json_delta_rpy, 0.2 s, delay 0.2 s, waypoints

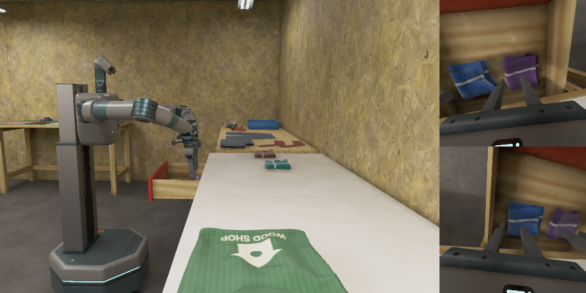R 608 -172 769, 9 12 -99, 0 99 12, 43. L 609 21 769, 9 12 -99, 0 99 12, 43. Base. Camera 777 -1892 1206, -1 99 -16, 100 1 0

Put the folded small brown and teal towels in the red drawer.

{"right": {"position": {"x": 0.5, "y": -0.1, "z": 19.1}, "rotation": {"roll": 0.8, "pitch": -0.2, "yaw": 0.0}}, "left": {"position": {"x": 0.7, "y": 2.0, "z": 20.1}, "rotation": {"roll": 0.1, "pitch": 0.1, "yaw": 0.0}}}
